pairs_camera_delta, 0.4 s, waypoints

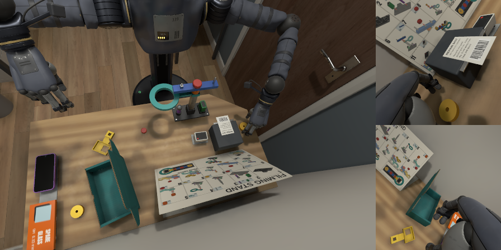R -341 -80 477, -12 36 93, 40 87 -29, 44, tips 15 17 124, 24 76 125, 6 76 126, -10 40 66, -21 39 59. L 285 -3 840, -13 38 92, 28 -87 40, 73, tips 15 -3 125, 24 -91 126, 6 -91 125, -10 -40 66, -22 -39 59. Base. Camera 784, 12 -36 -92

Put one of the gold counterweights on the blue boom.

R: position x=+0 y=+0 z=+0 rotation rx=+0.0 ry=+0.0 rz=+0.1 grip=-1 thumb thumb_x=+0 thumb_y=+0 thumb_z=+0 index index_x=+0 index_y=+1 index_z=+0 ring ring_x=+0 ring_y=+0 ring_z=-1 little little_x=+1 little_y=+0 little_z=-1 | L: position x=-2 y=+7 z=+19 grip=-7 thumb thumb_x=+0 thumb_y=-4 thumb_z=+0 index index_x=+0 index_y=+3 index_z=+0 middle middle_x=+0 middle_y=+5 middle_z=+0 ring ring_x=+0 ring_y=+0 ring_z=+0 little little_x=+0 little_y=+0 little_z=+0
